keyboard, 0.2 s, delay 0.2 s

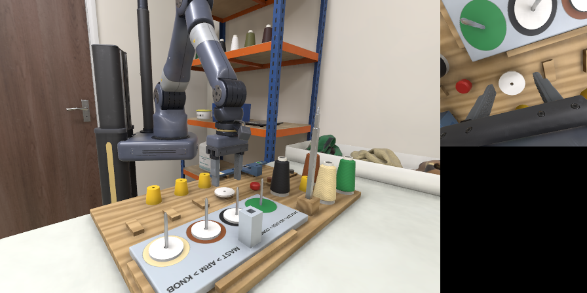R 22 204 550, 0 100 0, -76 0 -65, 69. Base. Camera 284, 0 21 98, 100 -2 0

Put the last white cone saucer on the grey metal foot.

> f2 w1
